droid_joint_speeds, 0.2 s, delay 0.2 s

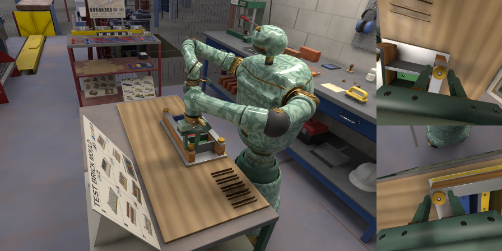R joints 125 45 -106 125 -106 97 -135, 412 -169 965, 0 0 -100, -3 100 0, 39. L joints 113 31 -97 88 -116 109 112, 555 153 964, 0 1 -100, 100 1 0, 39. Torso joints 245. Base. Camera 899 853 1564, -35 -76 -54, -92 39 5

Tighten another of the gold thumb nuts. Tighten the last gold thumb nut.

[0.00, 0.00, 0.00, 0.00, 0.00, 0.00, -0.02, 0.65, 0.00, 0.00, 0.00, 0.00, 0.00, 0.00, 0.02, 0.65, 0.000, 0.000, 0.000, 0.00]
